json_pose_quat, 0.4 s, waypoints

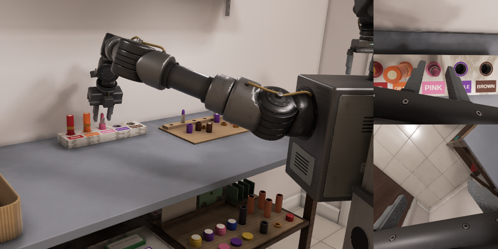R 572 -311 263, 0 0 -100, 0 100 0, 110. L 596 674 76, 39 13 -91, 31 -95 0, 38. Base. Camera -761 623 460, 94 -18 -29, -17 -98 5
{"right": {"position": [0.572, -0.311, 0.263], "rotation": [0.000, 0.000, -1.000, 0.000], "gripper": 0.110}, "left": {"position": [0.596, 0.674, 0.076], "rotation": [0.035, -0.966, -0.153, -0.207], "gripper": 0.038}, "base": [0.000, 0.000, 0.000]}

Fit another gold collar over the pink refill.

{"right": {"position": [0.572, -0.312, 0.263]}, "left": {"position": [0.600, 0.650, 0.138], "rotation": [0.036, -0.966, -0.157, -0.203]}}
